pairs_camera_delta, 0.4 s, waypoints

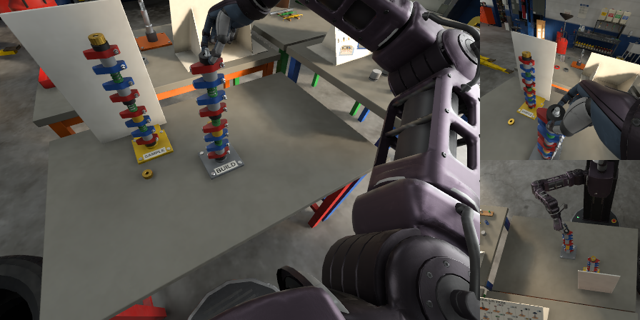R -64 -216 413, -44 72 54, -47 -69 54, 18, tips 13 19 105, 12 62 105, 6 38 53, -8 36 47, -18 35 43. Base. Head -28 52. Camera 1265, 0 -61 -79

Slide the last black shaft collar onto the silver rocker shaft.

position x=+18 y=-28 z=-20 grip=+17 thumb thumb_x=+0 thumb_y=-12 thumb_z=+0 index index_x=+1 index_y=+10 index_z=+0 middle middle_x=+0 middle_y=-1 middle_z=+7 ring ring_x=+0 ring_y=-2 ring_z=+5 little little_x=+0 little_y=-2 little_z=+4 | base forward=+0 left=+0 turn_left=+0.0 | head pan=+0.1 tilt=+0.0
